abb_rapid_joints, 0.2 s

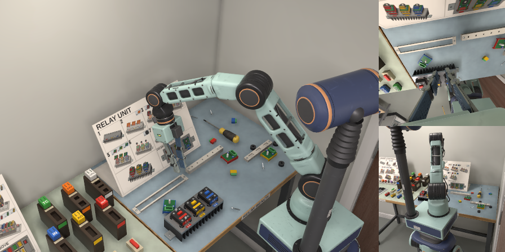R joints -27 38 -2 81 6 81 11, 443 231 153, -35 -7 -93, 21 -98 -1, 22. Torso joints 366. Base. Camera -496 985 1382, 58 -49 -65, -62 -78 4
MoveAbsJ [-27.1,37.7,-1.5,81.4,6.3,81.3,11.3], vmax, fine, tool0;
g_MoveTo 22.3;
Set_torso [366.2];
Set_base [0.0,0.0,0.0];

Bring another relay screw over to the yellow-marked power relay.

MoveAbsJ [-23.6,36.2,-2.5,81.6,3.5,78.1,5.3], vmax, fine, tool0;
